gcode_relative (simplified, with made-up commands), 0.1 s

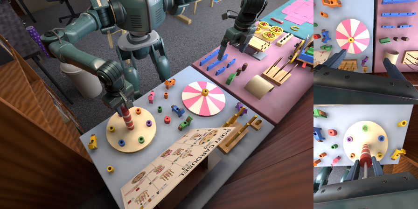R 543 -286 198, 0 0 -100, 44 -90 0, 35. L 522 240 276, 0 0 -100, 0 100 0, 110. Base. Camera 926 -291 750, -52 20 -83, 41 91 -3

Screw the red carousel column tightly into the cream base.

T1 G91 G1 X-0.1 Y0.5 Z-0.1 A0.0 B0.0 C-11.8 S0.0
